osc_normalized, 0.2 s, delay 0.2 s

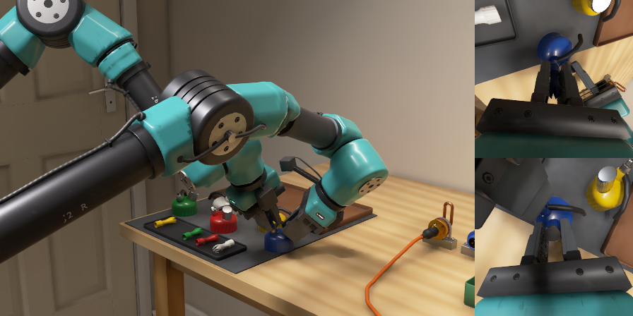R 741 -57 899, -33 60 -73, 71 66 23, 21. L 691 -38 924, 47 9 -88, 88 -5 47, 14. Camera -9 -993 1366, 53 81 -26, 83 -55 -1

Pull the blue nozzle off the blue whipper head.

[0.000, -0.001, 0.000, 0.000, 0.000, 0.000, 1.00, -0.007, -0.004, 0.007, -0.297, -0.058, 0.548, 1.00]
